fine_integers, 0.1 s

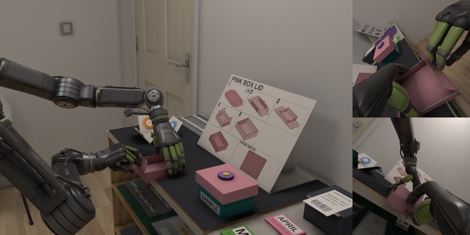R 468 -3 848, 73 0 -68, 68 0 73, 16, tips 15 30 124, 23 61 124, 7 62 125, -10 40 65, -21 39 59. L 575 -2 832, 0 -1 -100, 2 100 -1, 96, tips 12 20 120, 21 -110 123, 4 -106 125, -13 -106 121, -28 -105 102. Base. Camera 118 -986 1362, 43 84 -32, 89 -46 0
46767,-287,84832,17427,17362,7528,1643,1482,3006,12425,2345,6074,12450,658,6224,12485,-979,3981,6545,-2127,3895,5912,57507,-205,83222,285,31412,-138,9600,1190,1969,11984,2073,-10957,12250,396,-10603,12502,-1293,-10603,12114,-2797,-10546,10152,0,0,0

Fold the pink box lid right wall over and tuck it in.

47833,-401,84990,17973,17924,6856,2095,1480,3039,12483,2393,6387,12543,657,6713,12628,-986,3991,6544,-2093,3907,5928,57393,-201,83022,276,31417,-141,9600,1369,465,12508,2071,-9953,12593,411,-10316,12558,-1211,-10469,12132,-2800,-10531,10186,0,1,-1
